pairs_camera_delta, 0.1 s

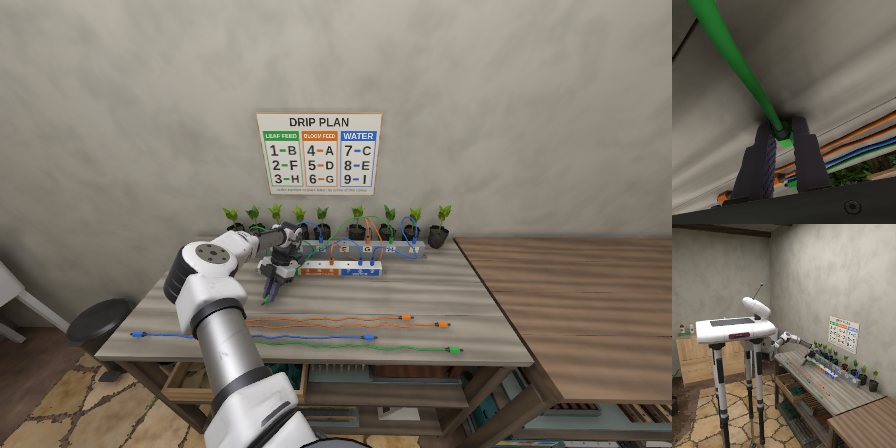R -223 240 745, -32 94 8, 82 32 -48, 15. Base. Head 0 34. Camera 1435, 0 -83 -57

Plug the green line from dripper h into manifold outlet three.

position x=+1 y=-4 z=-1 grip=-14 | base forward=+0 left=+0 turn_left=+0.0 | head pan=+0.1 tilt=+0.1
